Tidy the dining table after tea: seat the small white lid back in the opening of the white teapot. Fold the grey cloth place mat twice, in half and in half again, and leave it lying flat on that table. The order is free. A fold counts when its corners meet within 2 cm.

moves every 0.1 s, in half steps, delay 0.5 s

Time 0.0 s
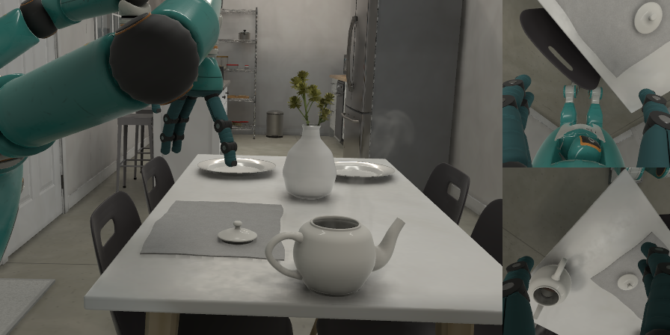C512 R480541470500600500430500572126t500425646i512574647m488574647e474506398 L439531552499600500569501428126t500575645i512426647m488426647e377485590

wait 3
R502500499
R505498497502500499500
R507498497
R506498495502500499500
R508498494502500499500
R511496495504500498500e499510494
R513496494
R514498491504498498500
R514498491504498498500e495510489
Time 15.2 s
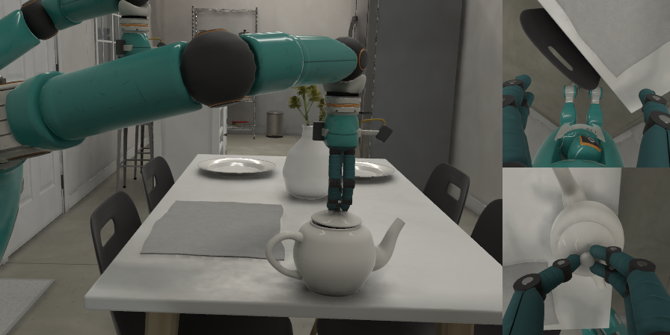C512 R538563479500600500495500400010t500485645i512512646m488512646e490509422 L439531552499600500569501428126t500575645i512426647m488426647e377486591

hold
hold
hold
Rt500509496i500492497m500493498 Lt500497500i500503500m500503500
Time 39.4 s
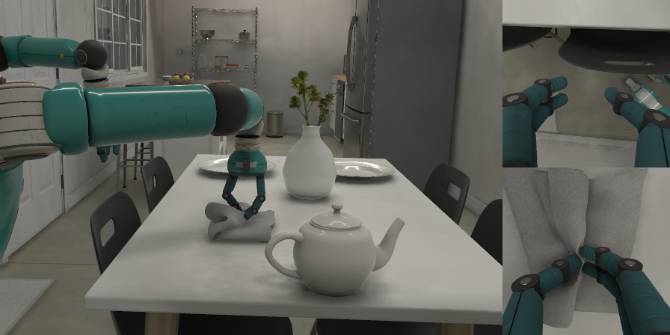C512 R501593564500600500600500496000t500485644i512501646m488502645e488527491 L414564589509599510494511401045t500531646i512469647m488469647e339506613

hold
hold
hold
hold
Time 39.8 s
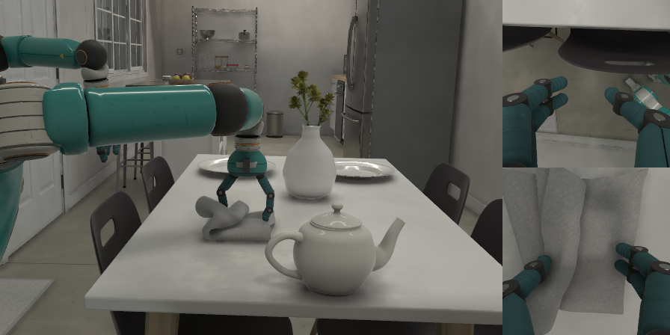C512 R501593564500600500600500496085t500445646i512549649m488547649e488527491 L414564589509599510494511401045t500531646i512469647m488469647e339506613

hold
R503500501
R509500500
R515498499
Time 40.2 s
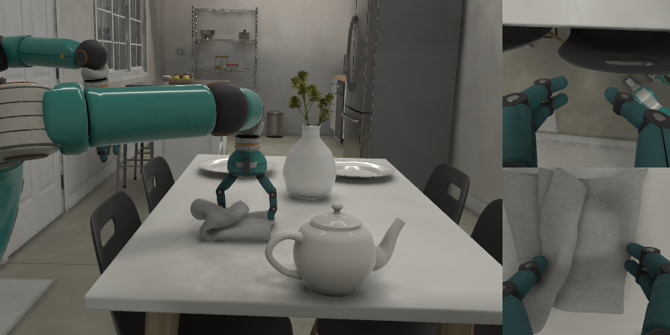C512 R501593564500600500600500496097t500443646i512556647m488556647e488527491 L414564589509599510494511401045t500531646i512469647m488469647e339506613

R519496498
R523492498
R529492500
R535484499
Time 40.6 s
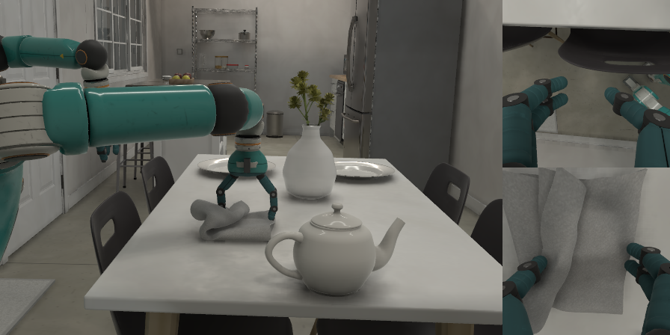C512 R501593564500600500600500496097t500442646i512557647m488556647e488527491 L414564589509599510494511401045t500531646i512469647m488469647e339506613

R539470499
R533450495
R517432490
R493440472
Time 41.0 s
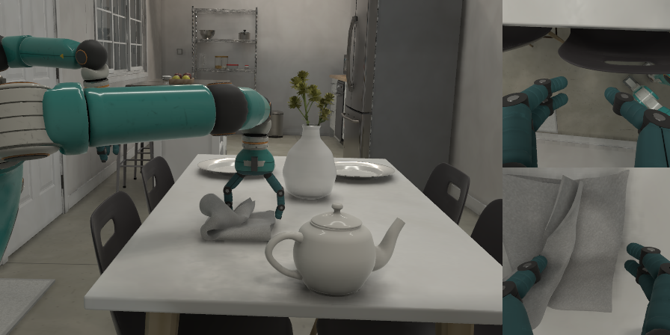C512 R506592564500600500600500496097t500442646i512557647m488556647e488527491 L414564589509599510494511401045t500531646i512469647m488469647e339506613

R466474447
R455500433
R456508435e527484425
R460508444498502501500e517486439
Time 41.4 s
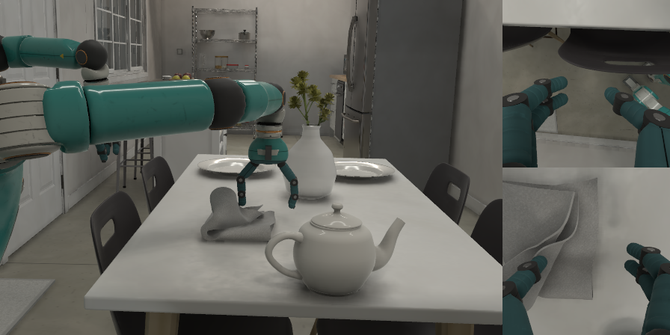C512 R513584563500600500600500496097t500442646i512557647m488556647e487525493 L414564589509599510494511401045t500531646i512469647m488469647e339506613

R468506455
R479504470
R491502486
hold
